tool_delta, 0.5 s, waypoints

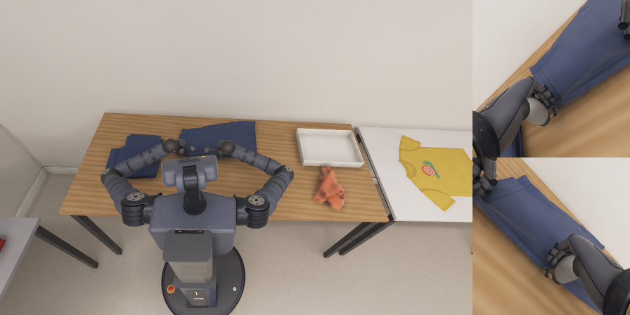R -14 1130 855, 0 100 0, -19 0 98, 13, tips 15 32 124, 21 61 125, 4 60 126, -12 62 121, -27 63 110. L -236 1131 856, 0 100 1, -7 1 -100, 4, tips 16 -42 121, 20 -59 124, 4 -61 124, -12 -59 122, -28 -61 109. Base. Camera 1152, 5 80 60, 100 -7 0

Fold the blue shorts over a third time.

R500497500500500500487t500509500i500490500m500490500r500491500l500489500 L500506502500500500496t503474486i500518493m501511496r500503500l500503500 B500500500
